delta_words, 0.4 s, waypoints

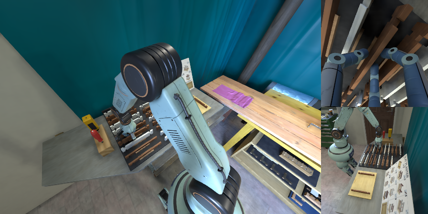R -191 641 347, 1 100 -1, -59 1 81, 26, tips 0 -21 146, 18 10 146, -18 10 146. Base. Head -36 47. Camera 691, 0 73 68, 100 0 0

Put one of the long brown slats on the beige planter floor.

R down 3 tipaway 0 close 11t500504501i496498500m503498500 B500500500
